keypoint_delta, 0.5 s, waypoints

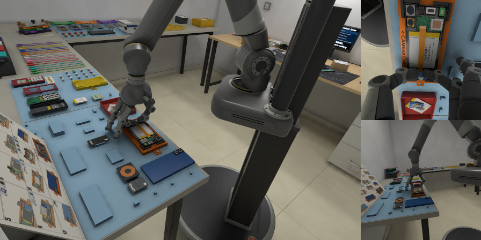R -122 504 697, -2 100 -1, -78 -2 -62, 7, tips 0 -17 158, 30 95 176, 0 13 160, -30 99 175. Base. Camera 534, 6 56 83, 99 -10 0

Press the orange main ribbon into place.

R518494464497502495488499489t500498500i500528484m500503500r500523485 B500500500
